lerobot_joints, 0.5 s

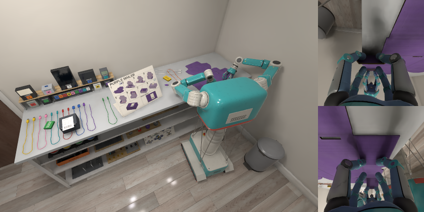R joints 67 82 -62 111 -61 71 66, 407 -270 31, -14 47 -87, -86 37 34, 35, tips 0 -24 123, 24 0 123, 0 24 123, -24 0 123. L joints 70 19 -55 120 -122 86 165, 343 -82 41, 17 -53 -83, 49 78 -40, 35, tips 0 24 123, 25 0 123, 0 -24 123, -25 0 123. Torso joints 299. Base. Camera -615 736 973, 66 -19 -73, -28 -96 0
{"right_j1.pos": 67.5, "right_j2.pos": 81.9, "right_j3.pos": -62.1, "right_j4.pos": 111.1, "right_j5.pos": -60.8, "right_j6.pos": 71.4, "right_j7.pos": 66.1, "right_grip.pos": 28, "right_thumb_x.pos": 0.0, "right_thumb_y.pos": -23.9, "right_thumb_z.pos": 122.9, "right_index_x.pos": 24.2, "right_index_y.pos": 0.0, "right_index_z.pos": 123.1, "right_middle_x.pos": 0.0, "right_middle_y.pos": 24.2, "right_middle_z.pos": 123.2, "right_ring_x.pos": -24.2, "right_ring_y.pos": 0.0, "right_ring_z.pos": 123.2, "left_j1.pos": 69.8, "left_j2.pos": 19.1, "left_j3.pos": -54.6, "left_j4.pos": 120.1, "left_j5.pos": -122.2, "left_j6.pos": 85.6, "left_j7.pos": 164.9, "left_grip.pos": 28, "left_thumb_x.pos": 0.0, "left_thumb_y.pos": 24.4, "left_thumb_z.pos": 123.4, "left_index_x.pos": 24.7, "left_index_y.pos": 0.0, "left_index_z.pos": 122.9, "left_middle_x.pos": 0.0, "left_middle_y.pos": -24.3, "left_middle_z.pos": 122.9, "left_ring_x.pos": -25.2, "left_ring_y.pos": 0.0, "left_ring_z.pos": 123.5, "t1.pos": 299.2, "forward.pos": 0.0, "left.pos": 0.0, "turn_left.pos": 0.0}

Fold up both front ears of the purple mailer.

{"right_j1.pos": 66.6, "right_j2.pos": 81.3, "right_j3.pos": -62.6, "right_j4.pos": 110.4, "right_j5.pos": -61.1, "right_j6.pos": 70.9, "right_j7.pos": 65.4, "right_grip.pos": 36, "right_thumb_x.pos": 0.0, "right_thumb_y.pos": -33.8, "right_thumb_z.pos": 124.9, "right_index_x.pos": 32.7, "right_index_y.pos": 0.0, "right_index_z.pos": 126.1, "right_middle_x.pos": 0.0, "right_middle_y.pos": 24.2, "right_middle_z.pos": 123.7, "right_ring_x.pos": -24.3, "right_ring_y.pos": 0.0, "right_ring_z.pos": 123.7, "left_j1.pos": 78.3, "left_j2.pos": 11.2, "left_j3.pos": -53.2, "left_j4.pos": 107.0, "left_j5.pos": -117.8, "left_j6.pos": 88.0, "left_j7.pos": 163.2, "left_grip.pos": 28, "left_thumb_x.pos": 0.0, "left_thumb_y.pos": 24.7, "left_thumb_z.pos": 123.7, "left_index_x.pos": 24.0, "left_index_y.pos": 0.0, "left_index_z.pos": 123.6, "left_middle_x.pos": 0.0, "left_middle_y.pos": -24.4, "left_middle_z.pos": 122.9, "left_ring_x.pos": -25.2, "left_ring_y.pos": 0.0, "left_ring_z.pos": 123.7, "t1.pos": 298.6, "forward.pos": 0.0, "left.pos": 0.0, "turn_left.pos": 0.0}
